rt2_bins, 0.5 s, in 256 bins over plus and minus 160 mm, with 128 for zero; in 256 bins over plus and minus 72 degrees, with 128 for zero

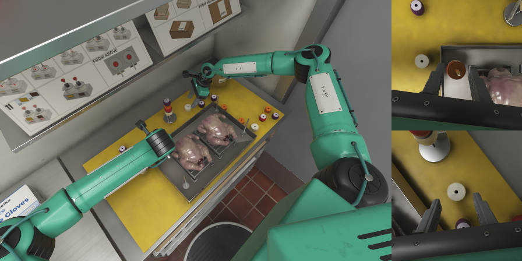R 694 -358 72, 20 37 -91, 88 -47 0, 54. L 572 -56 137, 42 -7 -90, -18 -98 0, 42. Base. Camera 212 73 856, 38 -36 -86, -69 -72 0

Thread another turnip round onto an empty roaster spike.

0 134 140 98 128 129 141 179 148 150 179 128 128 128 142 128 128 128
